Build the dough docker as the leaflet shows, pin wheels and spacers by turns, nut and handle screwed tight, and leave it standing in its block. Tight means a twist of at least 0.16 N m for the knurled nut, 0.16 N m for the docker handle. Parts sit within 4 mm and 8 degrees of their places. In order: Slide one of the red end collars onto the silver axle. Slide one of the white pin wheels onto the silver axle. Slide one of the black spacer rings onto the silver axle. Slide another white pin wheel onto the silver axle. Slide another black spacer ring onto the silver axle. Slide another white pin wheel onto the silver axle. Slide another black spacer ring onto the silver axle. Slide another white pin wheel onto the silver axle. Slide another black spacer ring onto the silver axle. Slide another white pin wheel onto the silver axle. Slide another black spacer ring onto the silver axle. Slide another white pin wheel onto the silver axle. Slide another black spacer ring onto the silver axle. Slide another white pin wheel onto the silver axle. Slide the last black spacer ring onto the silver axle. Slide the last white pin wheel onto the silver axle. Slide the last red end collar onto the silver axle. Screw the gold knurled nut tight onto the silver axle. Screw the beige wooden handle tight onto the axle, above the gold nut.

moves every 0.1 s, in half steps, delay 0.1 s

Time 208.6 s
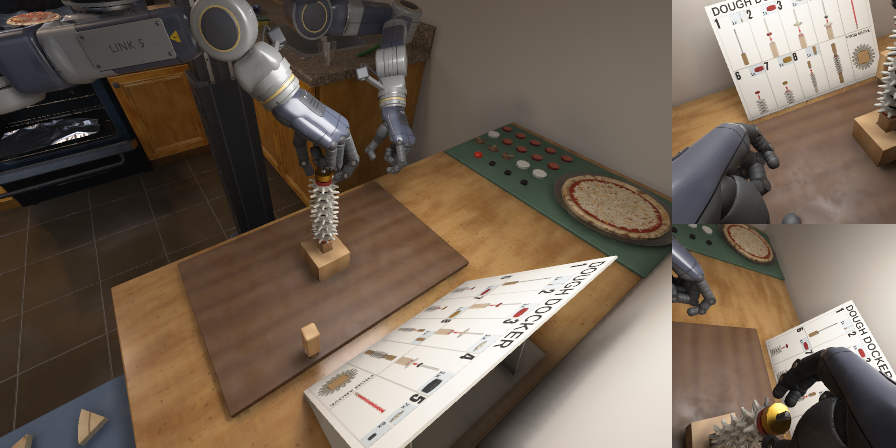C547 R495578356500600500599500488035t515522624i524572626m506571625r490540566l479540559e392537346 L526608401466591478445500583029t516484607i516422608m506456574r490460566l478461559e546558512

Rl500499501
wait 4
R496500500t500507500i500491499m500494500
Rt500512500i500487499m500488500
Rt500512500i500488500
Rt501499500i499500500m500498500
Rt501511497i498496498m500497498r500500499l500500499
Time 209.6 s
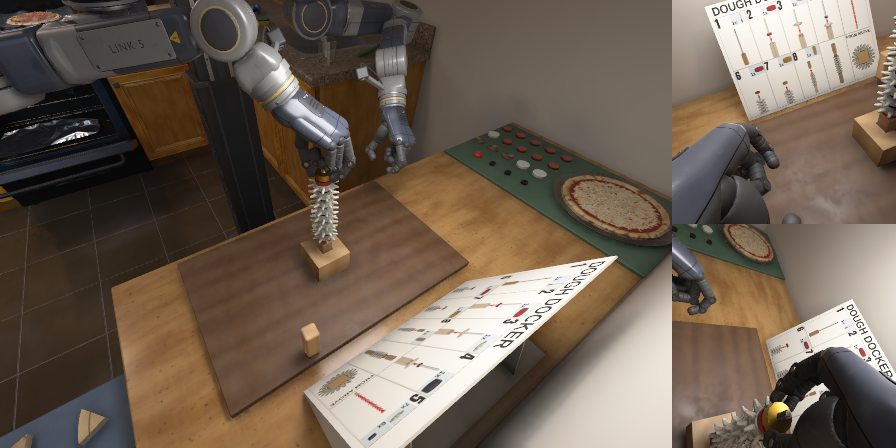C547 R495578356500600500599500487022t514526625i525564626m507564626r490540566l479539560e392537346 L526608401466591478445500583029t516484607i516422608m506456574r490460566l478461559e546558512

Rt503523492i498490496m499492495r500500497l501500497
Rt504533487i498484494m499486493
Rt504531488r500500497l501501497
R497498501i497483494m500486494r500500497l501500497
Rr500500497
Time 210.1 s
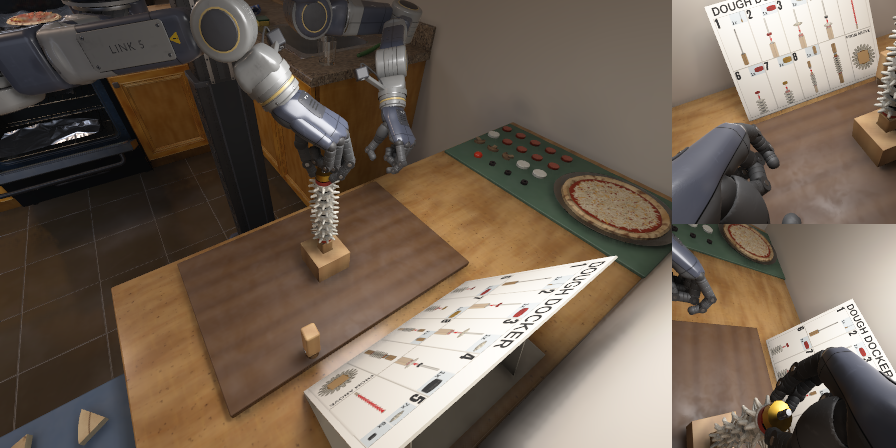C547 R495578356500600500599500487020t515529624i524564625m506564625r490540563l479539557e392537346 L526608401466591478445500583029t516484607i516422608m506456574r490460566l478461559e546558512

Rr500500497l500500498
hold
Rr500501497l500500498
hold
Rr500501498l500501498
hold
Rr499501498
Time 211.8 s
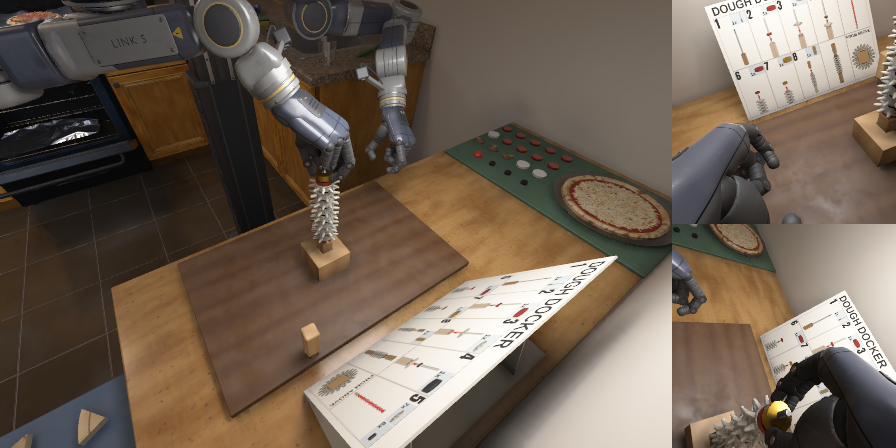C547 R495578356500600500597500476020t514529624i524564625m507564625r490543556l478542551e393535346 L526608401466591478445500583029t516484607i516422608m506456574r490460566l478461559e546558512

R498496504500584500500
R499498502500586500500e567452522
R499498502498588499500e578470522
R499496502500586500500e584502518
R499496502500572500500
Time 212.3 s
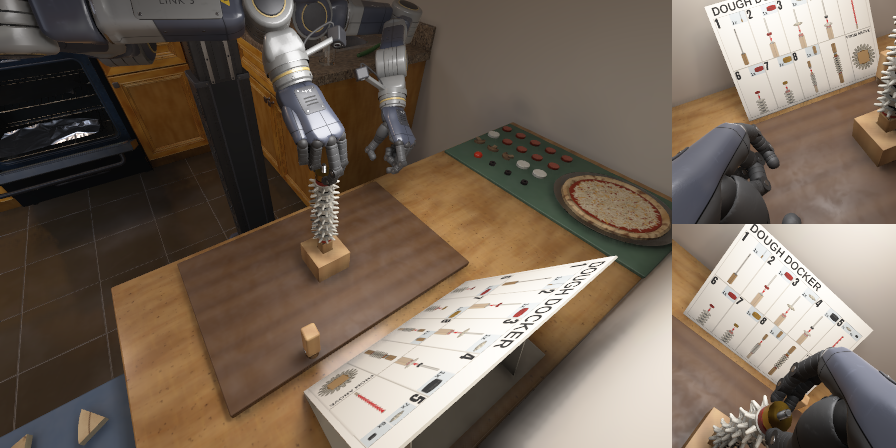C547 R495578356500600500559500420020t514529624i524564625m507564625r490543556l478542551e407522351 L526608401466591478445500583029t516484607i516422608m506456574r490460566l478461559e546558512

R497496501500558500500
R497496501500550500500t510530488m498484493e549498519
R497496503499542502500t513530488e542492520
R495496502499534502500
R495496502500528500500
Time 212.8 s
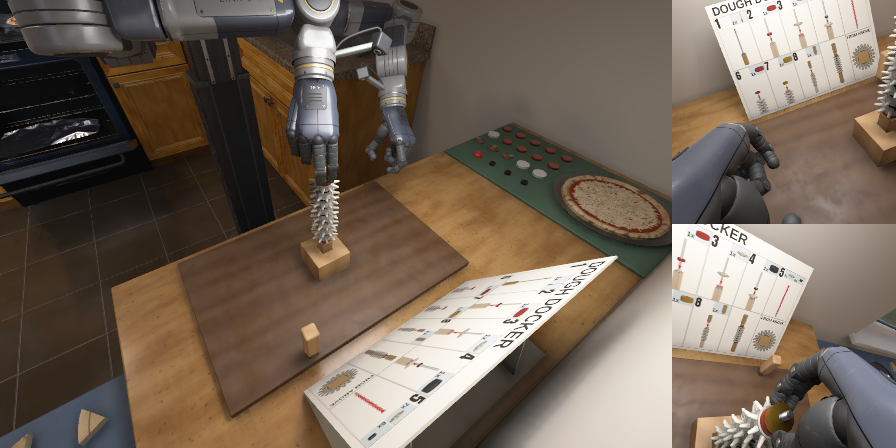C547 R495578356500600500500500400019t507529623i524562625m507565625r490543556l478542551e422522355 L526608401466591478445500583029t516484607i516422608m506456574r490460566l478461559e546558512

Rt516530488
R496496500502506501500
hold
R497496503500502500500t517531488
hold
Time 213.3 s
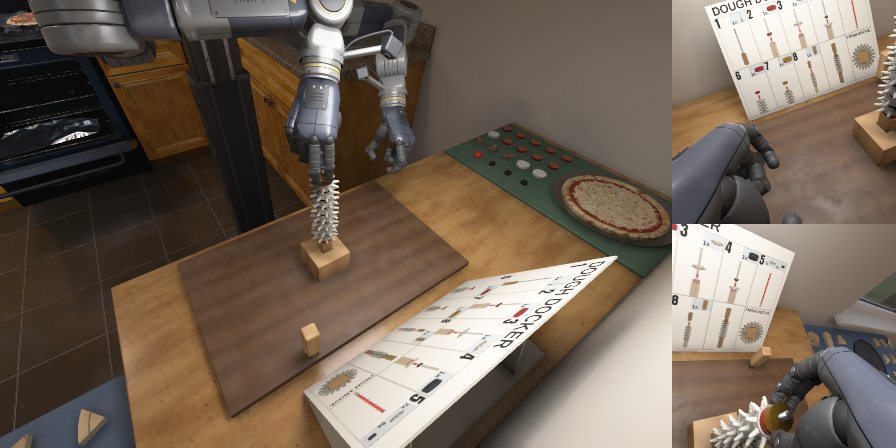C547 R495578356500600500488500401019t508529624i524562625m506565625r490543556l478542551e425523357 L526608401466591478445500583029t516484607i516422608m506456574r490460566l478461559e546558512

hold
Rt509516496i498492498m499491497
R497494501t499500500i500499500m500499500
Rt499499500i500501500m500501500
R497492501t500498500i500502500m500503500
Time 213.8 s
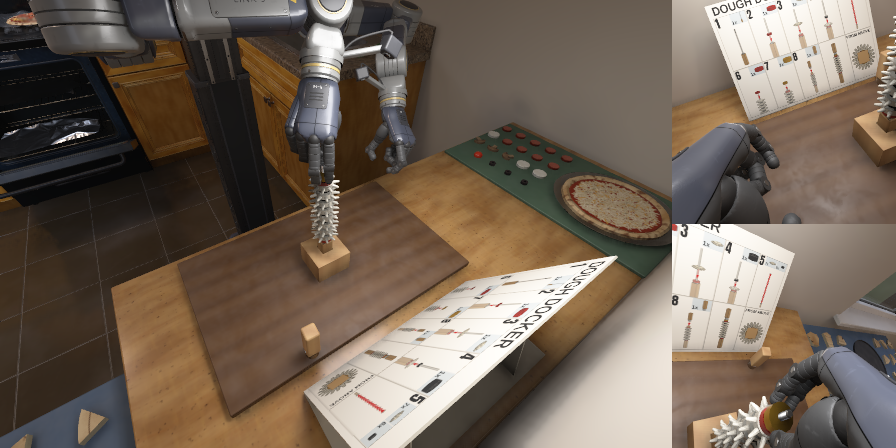C547 R495578356500600500488500401021t508528624i524563626m506565626r490543556l478542551e425523357 L526608401466591478445500583029t516484607i516422608m506456574r490460566l478461559e546558512

R496486500t501497499i500504499m500504499
R496480500t503492500i500508500m500508500r500499502l500499501e498484506
R497470501t504486500i500515500m500514500r500496504l501498505
R497462501t505489500i499513500m500511500r500499505l500499504
R497466501r500499503l501498504
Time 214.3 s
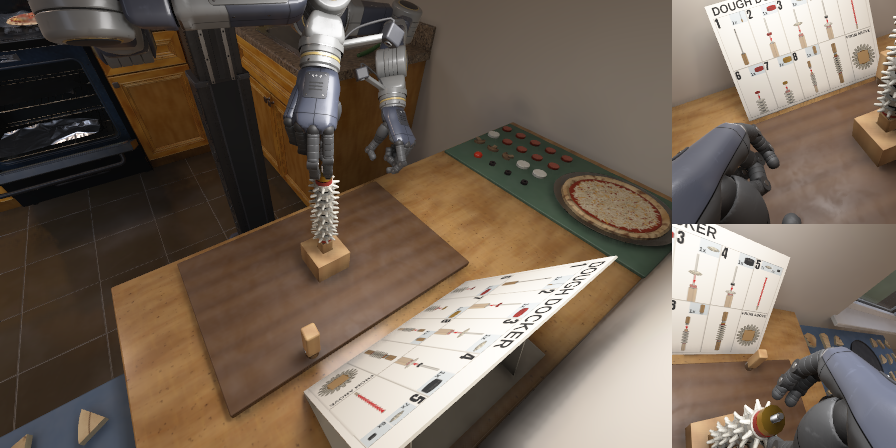C547 R495573356500600500487500401038t510520624i525572625m506574626r490542557l478540552e425520358 L526608401466591478445500583029t516484607i516422608m506456574r490460566l478461559e546558512

R496476500t503498501m500501500r500501505l501499504
R497486501l501499504
Rl500501503
Rt501500500r500500502l500500501
Rl500500501
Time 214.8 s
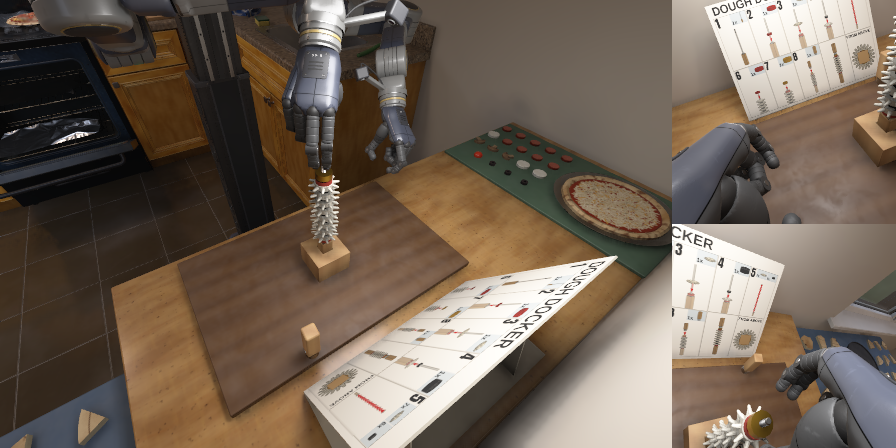C547 R495568356500600500487500401052t515513625i524580625m506580626r490541564l479539559e424518359 L526608401466591478445500583029t516484607i516422608m506456574r490460566l478461559e546558512

hold
Rt500497500i499504501m500495498
Rt500490501i497512502m499479488
Rt500481500i495520500m499466469r500499501
Rt500479498i494519498m500470460
Rt500485498i494513497m501484466
Rt500492498m501497480
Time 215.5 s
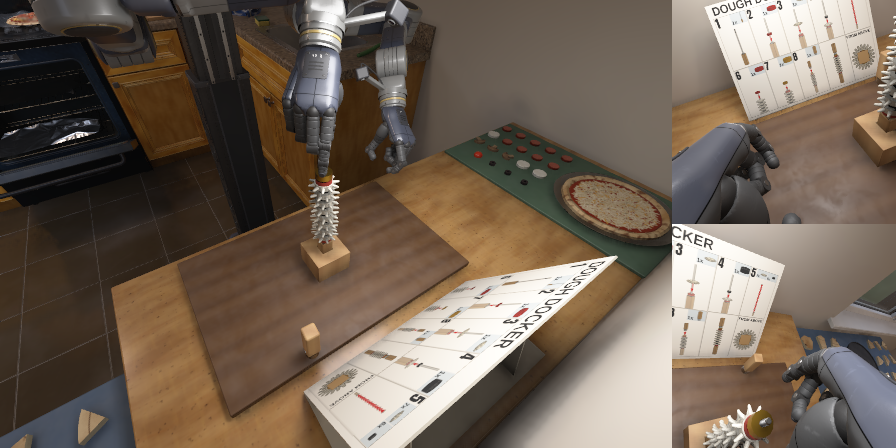C547 R495568356500600500487500401060t515499625i520597626m505552604r490541566l479539560e424518359 L526608401466591478445500583029t516484607i516422608m506456574r490460566l478461559e546558512

Rm501500490
hold
hold
hold
hold
R485500494500496500500t500508501i500497501
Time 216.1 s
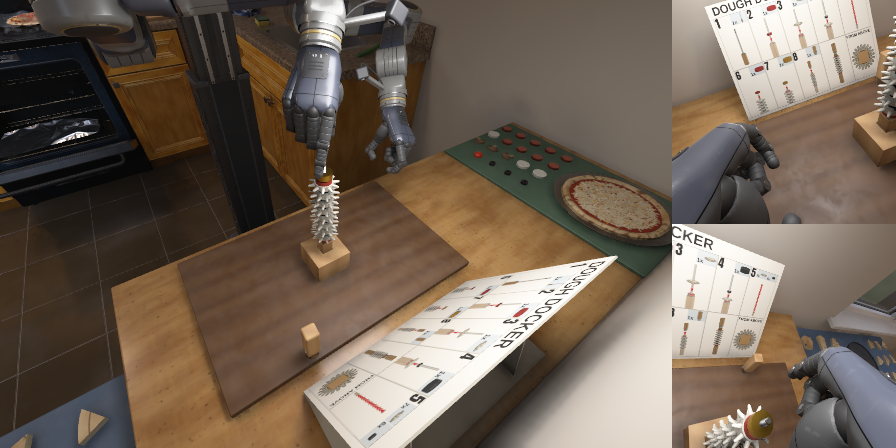C547 R495568356500600500487500401071t515488623i515605624m506544575r490540566l479539560e424518359 L526608401466591478445500583029t516484607i516422608m506456574r490460566l478461559e546558512

R473500486500492500500t500517501i500488501
R462502473501488498500t500516501i500488501
R454506461500482500500t500514500i500488500
R457518449500476500500t500513500i500489500e432530467
R467532440500474500500t500507500i500488500
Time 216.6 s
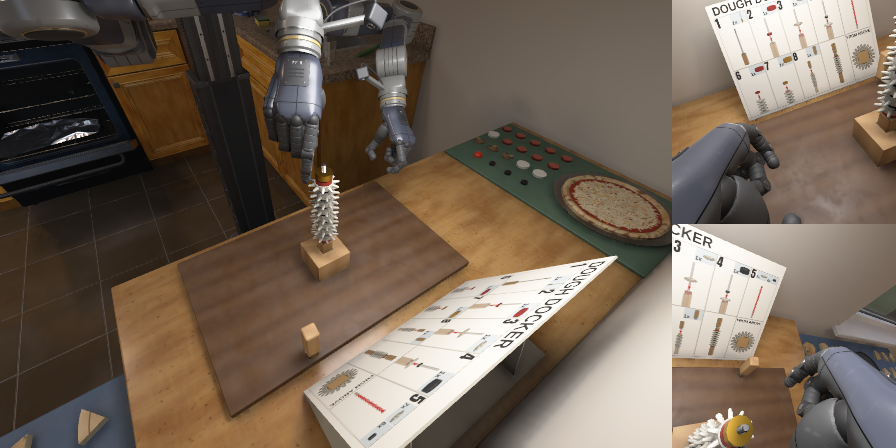C547 R490569352500600500495500400049t515504624i515592625m506543575r490540566l479539560e414518354 L526608401466591478445500583029t516484607i516422608m506456574r490460566l478461559e546558512

R484546435500472500500t500502500i500495500
R501556431500472500500t500509500i500494500m500500499r500500499l500500499
R510562430500472500500t500502500i500497500r499500500l501500500
R515564430499472497500t501507499i501490499r500500499l500500499e481542488
R513564427499472497500t501518497i502479496m500500497r500500497l500501498e482540490
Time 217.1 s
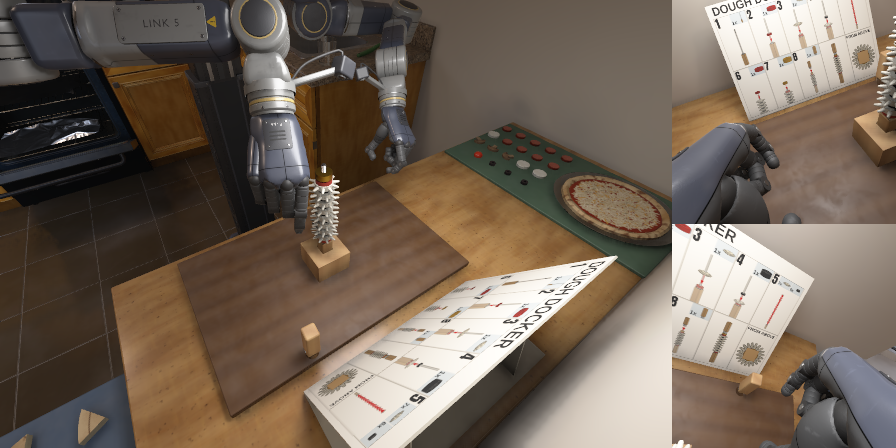C547 R486582332499600501524501403029t515517624i515579626m506544574r490540566l479539559e401530347 L526608401466591478445500583029t516484607i516422608m506456574r490460566l478461559e546558512

R513564427499472497500t500499500i500501500m500500501r500500501l500500501e491546492
R513566429498472499500t499494501m500500501r500500501l500500501
R514566432498474499500
R512564442501478498500
R510562456501482498500
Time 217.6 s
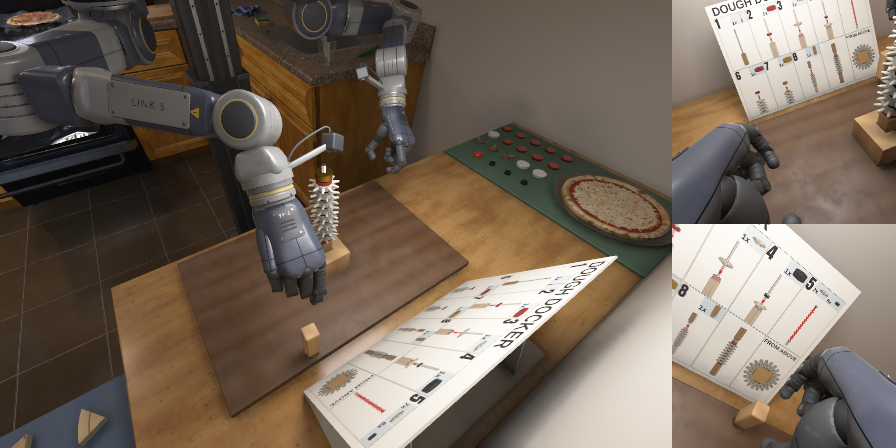C547 R490600312499600500549501413028t515517624i515577625m506543574r490540566l478539559e398543345 L526608401466591478445500583029t516484607i516422608m506456574r490460566l478461559e546558512

R505556472498488499500e510534502
R502546486498494499500e510524502
R502532496e506516502
R500520500
R499508502
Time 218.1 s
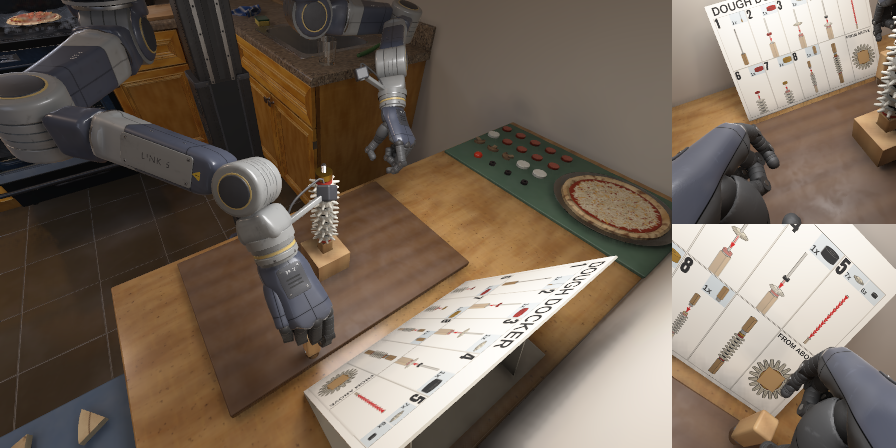C547 R491614305499600501557501418030t515516624i515578625m506544574r490540566l478539559e400551346 L526608401466591478445500583029t516484607i516422608m506456574r490460566l478461559e546558512

hold
hold
R497498501
Rt501506500i500496500
R496502500500506500500i500495500
R495508502500512500500t500505500i500495500
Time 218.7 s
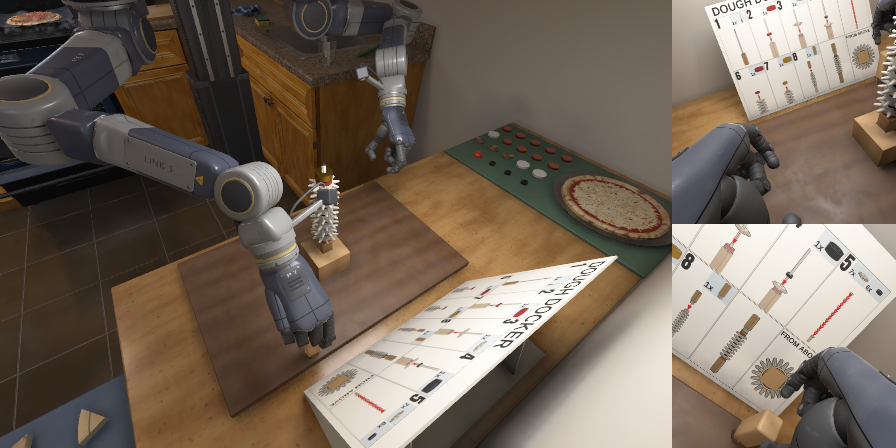C547 R492616305500600500557500418026t515518624i515576625m506544574r490540566l478539559e400552346 L526608401466591478445500583029t516484607i516422608m506456574r490460566l478461559e546558512

R494516504498514499500t500504500i500496500
R492522503498512499500t500511498i501489498m500500498r500500498l501500498
R495526502500508500500t500503499i500496499m499500500r500501500l501500500
R497526501t500497500i500502500m500500501r500500501
R497520501i499506501l500500501
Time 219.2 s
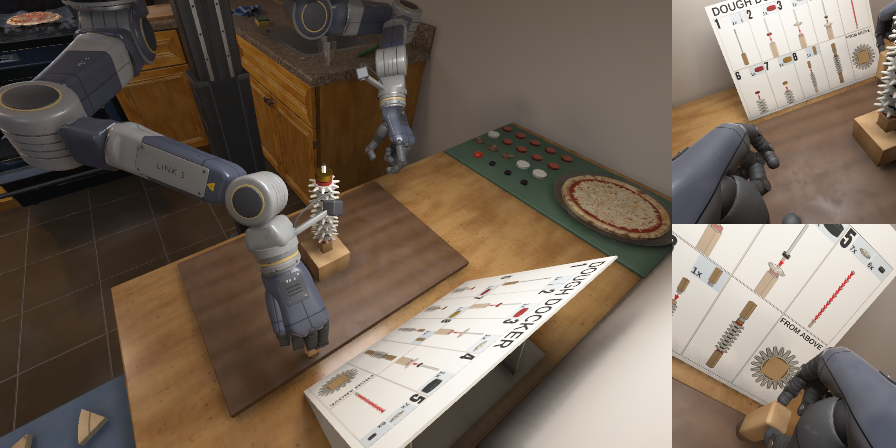C547 R491622305500600500548500412013t515527623i516567624m506543573r490540565l479539559e402554346 L526608401466591478445500583029t516484607i516422608m506456574r490460566l478461559e546558512

R497514501
R497506501
hold
hold
R497500501t500505500i500496500
hold
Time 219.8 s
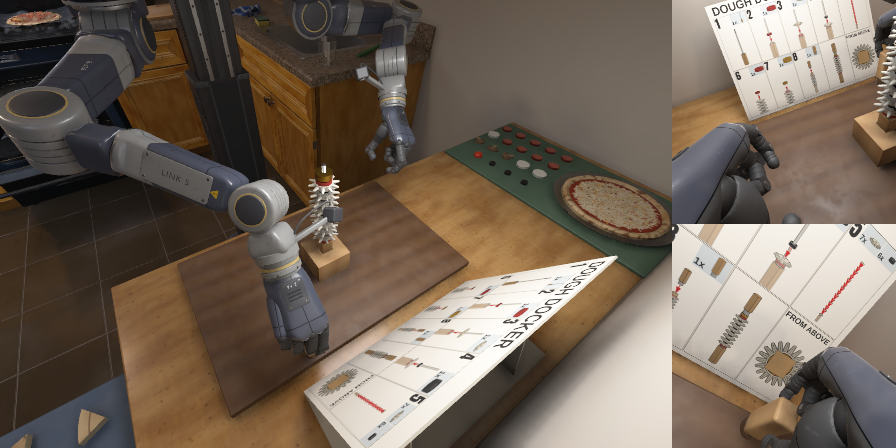C547 R491624305500600500548500412021t515521624i515572625m507543575r490540566l479539559e402556346 L526608401466591478445500583029t516484607i516422608m506456574r490460566l478461559e546558512

Ri500495500
Rt500504500i500495500
Ri500495500
Rt500503500i500495500
R499496502i500497499
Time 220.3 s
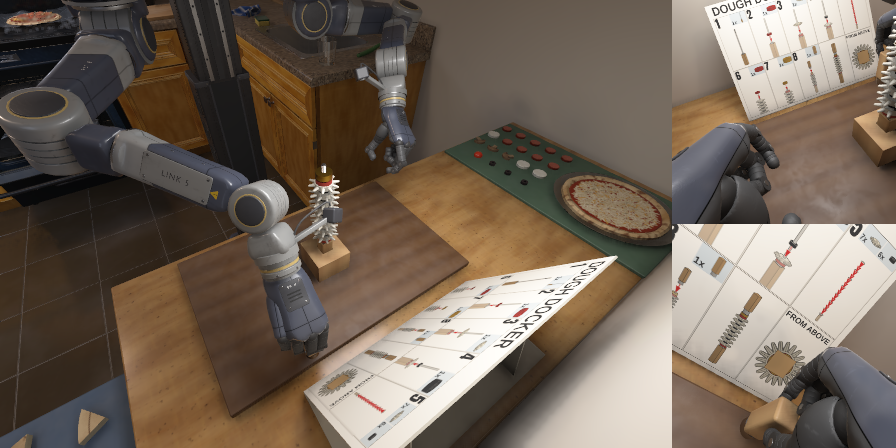C547 R491625305500600500548500412012t515527624i515566626m507543575r490540566l479539560e402556346 L526608401466591478445500583029t516484607i516422608m506456574r490460566l478461559e546558512

R499492502t500508498i501491497m500500498r500500498l500500498
R497482501t501515495i502486495m500500497r500500497l501500497e501484498
R497474501t501517495i502485495m500500497
R497468501t502517495i503484495m500500497r500500497l501501497
R497468501m500500497r500500497
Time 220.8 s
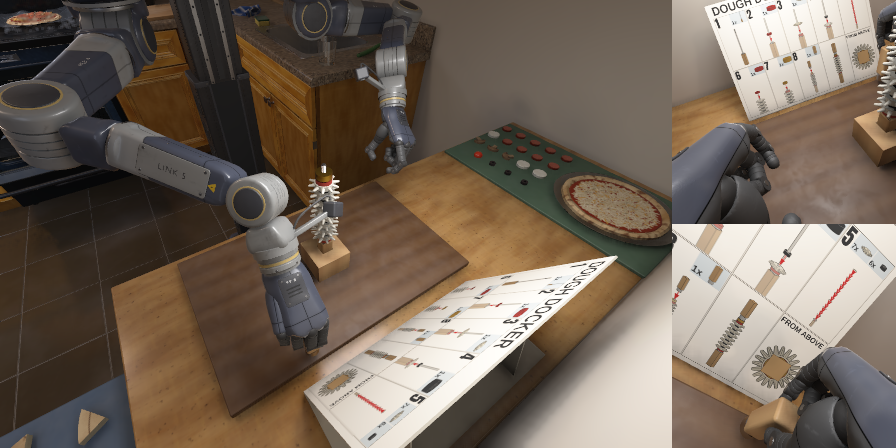C547 R491621305500600500548500412010t515529624i515564625m507544572r490540563l479539557e402554346 L526608401466591478445500583029t516484607i516422608m506456574r490460566l478461559e546558512

R497474501t501516495m500500497l500500498
R497482501m500500497r500500497l500500498
R497490501
Rm500500497r500501497l500501498
hold
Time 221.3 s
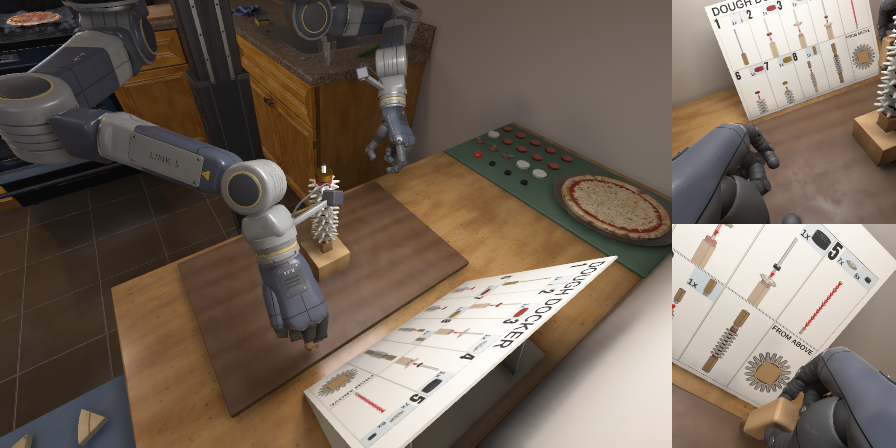C547 R491616305500600500548500412010t515529624i516564625m507544567r490540559l479540553e401551346 L526608401466591478445500583029t516484607i516422608m506456574r490460566l478461559e546558512

Rt502516495m500500497r500501498l500501498
R499496502 L497498501
R499490502e502492501 L497492501e501496498
R497480501m500501498r499501499l500501499e502482501 L497480501e501484498
R497468501e502470501 L499468502e501470498
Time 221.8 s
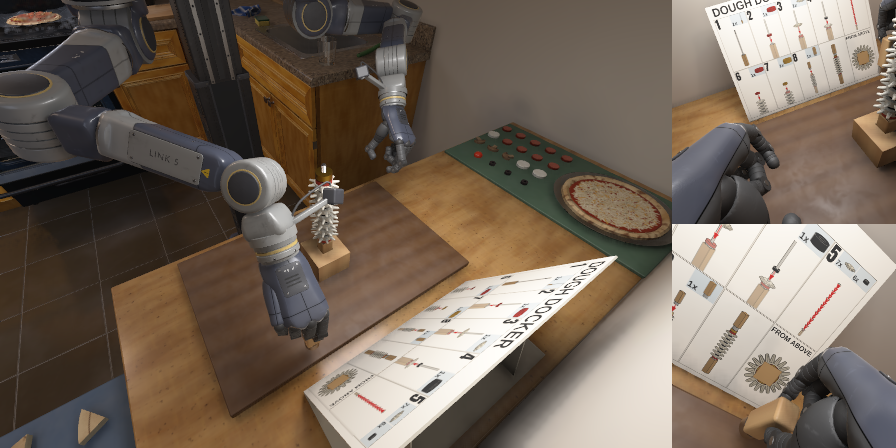C547 R491615305500600500548500412010t515529624i516564625m507544564r491541557l478541551e401550346 L526607401466591478445500583029t516484607i516422608m506456574r490460566l478461559e546557512

R497458501e502462501 L497458501e502460496
R497448501r500502499e502454501 L497450501e502454496
R497444501e502452501 L497444501e503450497
R499450502e502456501 L499450502e502454496
R499454502e502458501 L497456501e502458496
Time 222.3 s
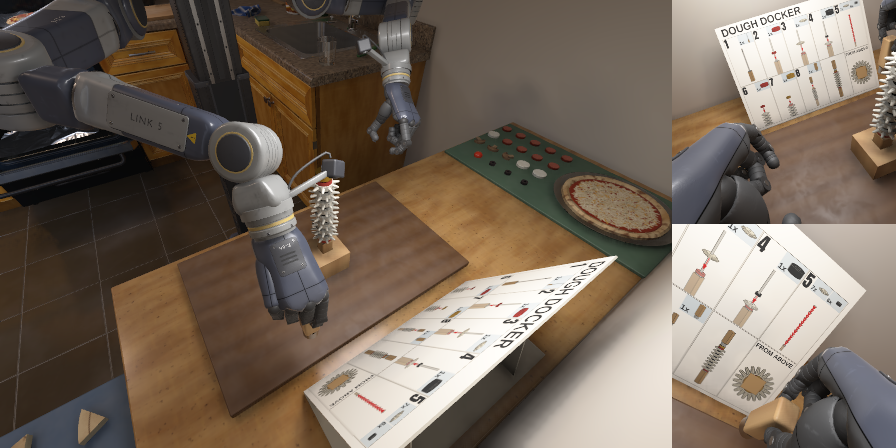C547 R491602305500600500548500412010t515529624i516564625m507545563r490543556l478542551e401539346 L526594401466591478445500583029t516484607i516422608m506456574r490460566l478461559e546546512

R497456501e502460501 L497458501e502458496
R497454501e502458501 L497454501e502456496
R497456503e502458501 L497456501e502458496
R497456503e502458501 L497456501e502458496
R497454501e502458501 L497454501e502456496
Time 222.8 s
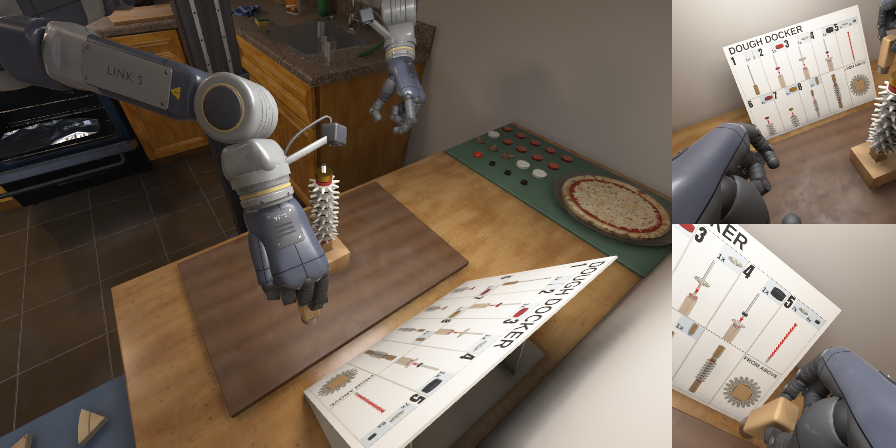C547 R491589305500600500548500412010t515529624i516564625m507545563r490543556l478542551e401527346 L526582401466591478445500583029t516484607i516422608m506456574r490460566l478461559e546534512

R497454501e502458501 L497454501e502456496
R499456502e502456501 L497456501e501456498
R497460501e504458502 L497460501e501460498
R497468501e504464502 L499470502e501466498
R497482501e504478502 L499482502e501478498
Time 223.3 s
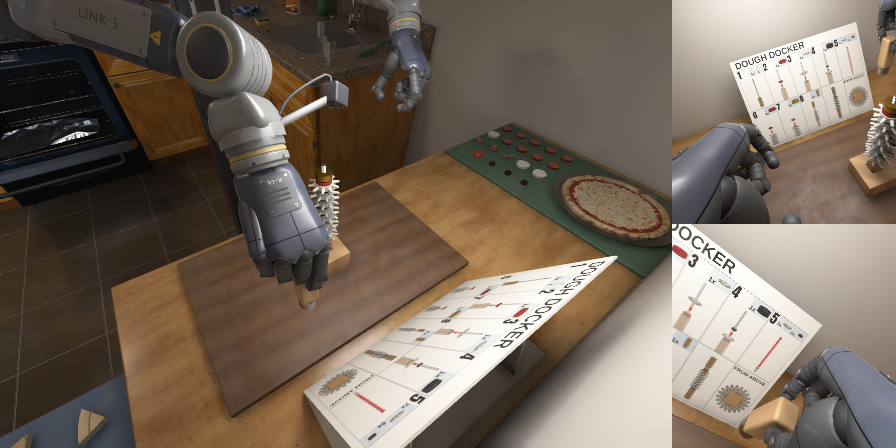C547 R491578305500600500548500412010t515529624i516564625m507545563r490543556l478542551e401515346 L526570401466591478445500583029t516484607i516422608m506456574r490460566l478461559e546522512

R499492502
L497498501
hold
hold
Rt503516495
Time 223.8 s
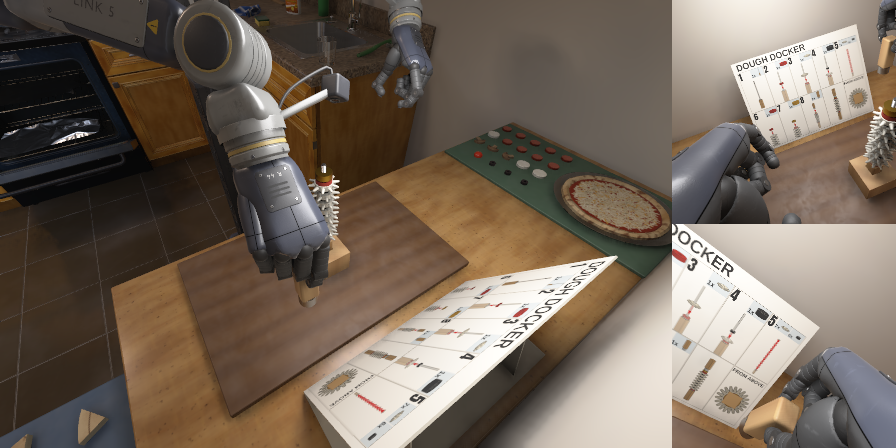C547 R491577305500600500548500412010t515529624i516564625m507545563r490543556l478542551e401512346 L526569401466591478445500583029t516484607i516422608m506456574r490460566l478461559e546519512

R496496505501498498500
R496492509501494498500
R497488516500490500500
R499482528500484500500
R500478537500476500500
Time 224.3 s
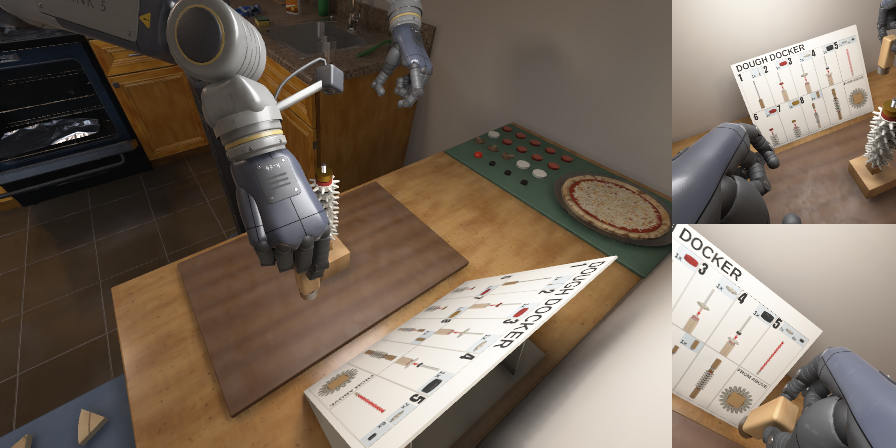C547 R491575308500600500553500415010t517529624i516564625m507545563r490543556l478542551e400511345 L526569401466591478445500583029t516484607i516422608m506456574r490460566l478461559e546519512

R501472544500470500500
R501470548500468500500
R500468550500468500500e481484498
R499468549500466500500e478486500
R499470549502466501500e483492499
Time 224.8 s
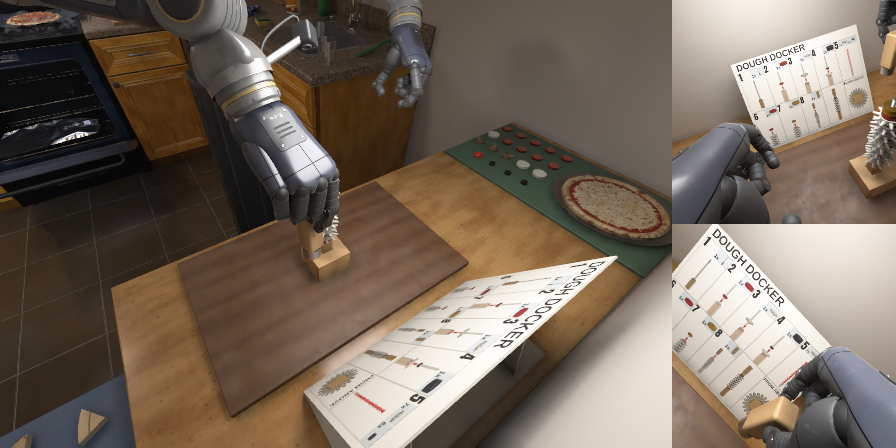C547 R492568319500600500573500432010t517529624i516564625m507545563r490543556l478542551e393508345 L526569401466591478445500583029t516484607i516422608m506456574r490460566l478461559e546519512

R501470548503468499500e487494499
R501470548501468498500e487496499
R500470550500466500500e490496498
R500470550500466500500e496496500 Le502502496
R500472550502470501500
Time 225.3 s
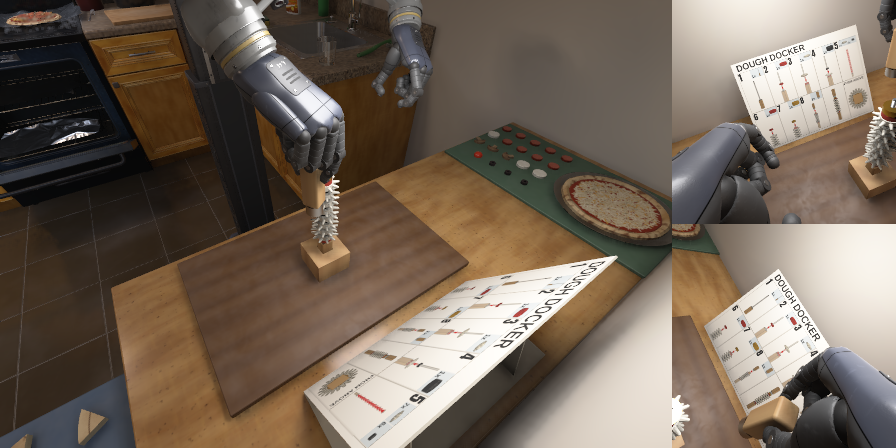C547 R492560332500600500591500459010t517529624i516564625m507545563r490543556l478542551e389506345 L526569401466591478445500583029t516484607i516422608m506456574r490460566l478461559e546519512

R502474551502474501500t500516495
R504476552501478498500
R504482547501486498500
R501490538500494500500
R501494529
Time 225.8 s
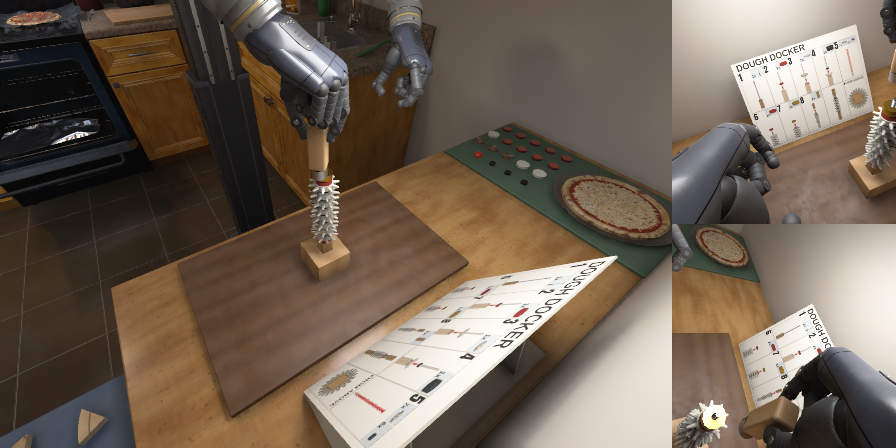C547 R493554347500600500598500481010t516529624i516564625m507545563r490543556l478542551e389505345 L526569401466591478445500583029t516484607i516422608m506456574r490460566l478461559e546519512

R501496518
hold
hold
hold
R498500510500498500500e506492501
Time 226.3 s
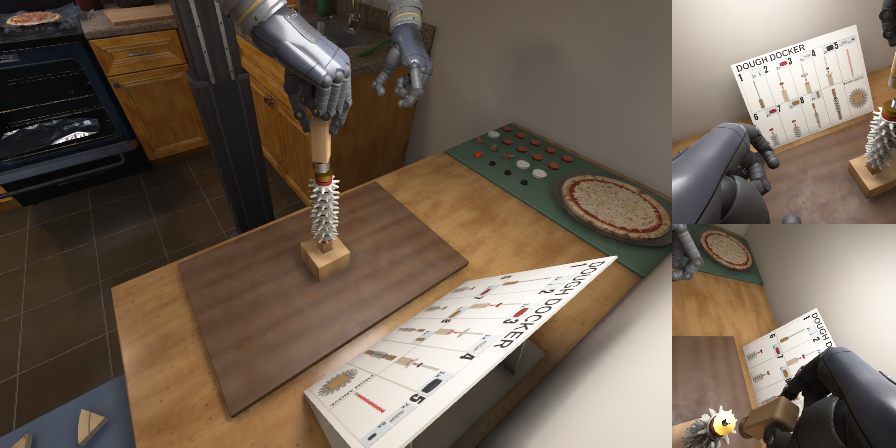C547 R494554350500600500598500481010t516529624i516564625m507545563r490543556l478542551e390505345 L526569401466591478445500583029t516484607i516422608m506456574r490460566l478461559e546519512

R498500519
R500500526500500500500
R501502529
R501506522
R500508511
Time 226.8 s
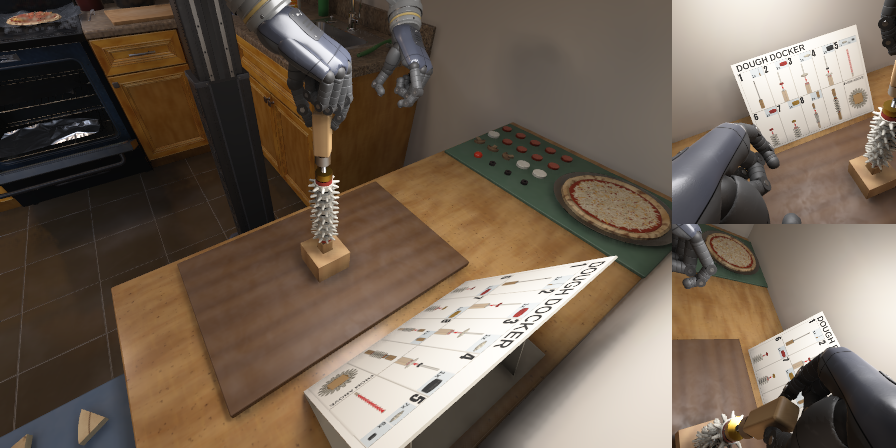C547 R495554355500600500598500482010t516529624i516564625m507545563r490543556l478542551e391503345 L526569401466591478445500583029t516484607i516422608m506456574r490460566l478461559e546519512

R498508504
R497508501
R497506501
R497504501
hold
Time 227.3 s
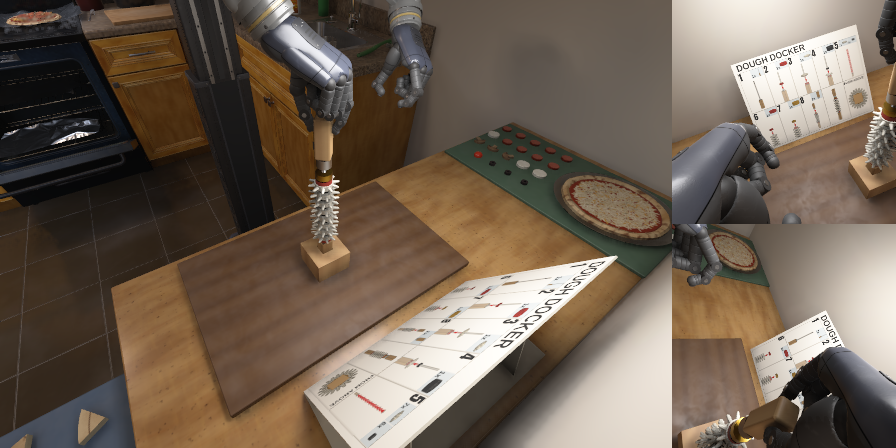C547 R495557356500600500598500482010t516529624i516564625m507545563r490543556l478542551e392505345 L526569401466591478445500583029t516484607i516422608m506456574r490460566l478461559e546519512

hold
hold
R497502501
R497506501
R497506501
R497504501
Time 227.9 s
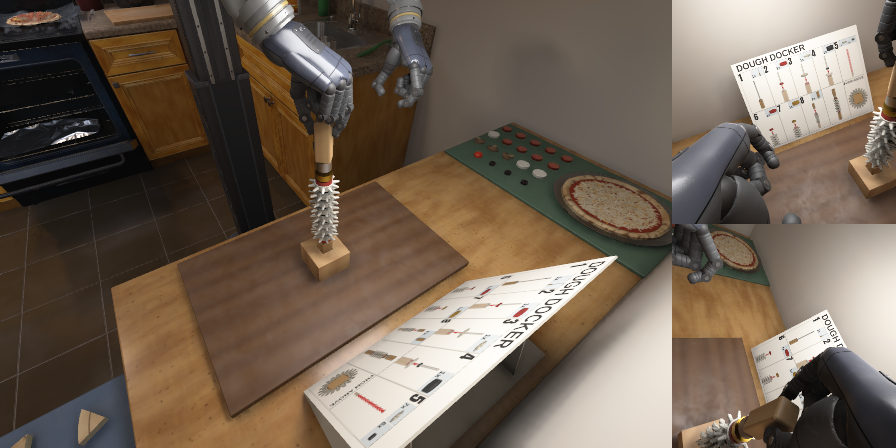C547 R495558356500600500598500482010t516529624i516564625m507545563r490543556l478542551e392505345 L526569401466591478445500583029t516484607i516422608m506456574r490460566l478461559e546519512

R497504503
R497504503500502500500
R498504504500514500500
R500504504500528500500
R498504504499552502500
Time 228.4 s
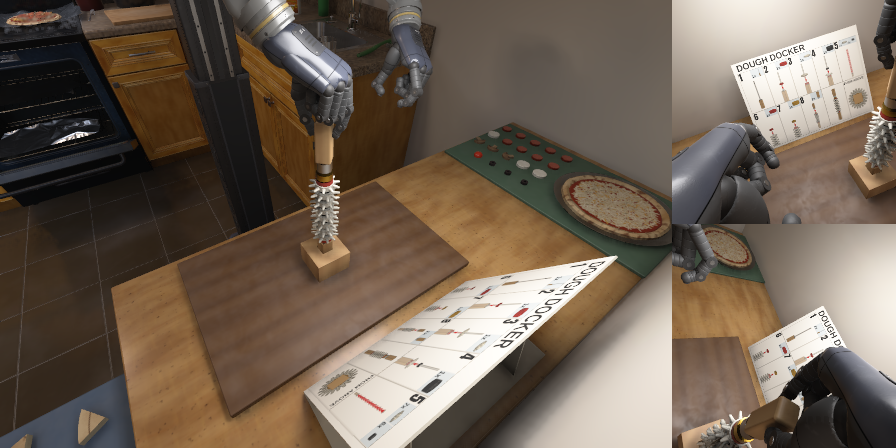C547 R495559356500600500597500475010t515529624i516564625m507545563r490543556l478542551e392505345 L526569401466591478445500583029t516484607i516422608m506456574r490460566l478461559e546519512

R497504501499576502500
R497502501500590500500
R497502501500598500500
R497502501500602500500t504516495e596496519
R497502501500604500500
